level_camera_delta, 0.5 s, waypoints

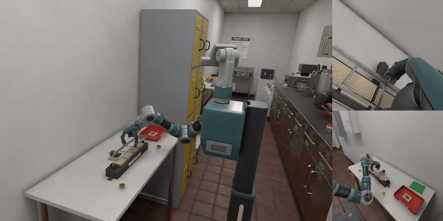R -178 553 1146, 0 100 0, -94 0 33, 50, tips 15 14 124, 24 79 125, 7 79 125, -10 42 56, -22 42 51. Base. Camera 665, 2 28 96, 100 -6 0

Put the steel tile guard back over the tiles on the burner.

R498507501503501500485t502530493i499484497m499485496r500500500l500500500 B500500500
